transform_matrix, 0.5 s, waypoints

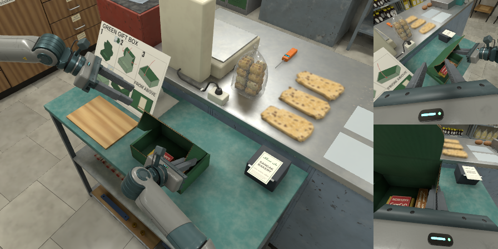R 711 -146 111, 86 -3 -51, -5 -100 -3, 2. L 681 97 292, 50 -59 -64, -72 -69 6, 60. Base. Camera 254 -506 933, 52 43 -74, 65 -76 0
right matrix: 0.503 -0.052 0.863 0.711 -0.049 -0.998 -0.031 -0.146 0.863 -0.027 -0.505 0.111; gripper: 0.002
left matrix: 0.473 -0.725 0.501 0.681 -0.431 -0.686 -0.586 0.097 0.768 0.061 -0.638 0.292; gripper: 0.060
base: 0.000 0.000 0.000

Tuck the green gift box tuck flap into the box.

right matrix: 0.503 -0.050 0.863 0.711 -0.052 -0.998 -0.028 -0.147 0.863 -0.030 -0.504 0.110; gripper: 0.000
left matrix: 0.310 -0.936 0.169 0.738 -0.604 -0.331 -0.725 -0.003 0.734 0.123 -0.668 0.305; gripper: 0.070
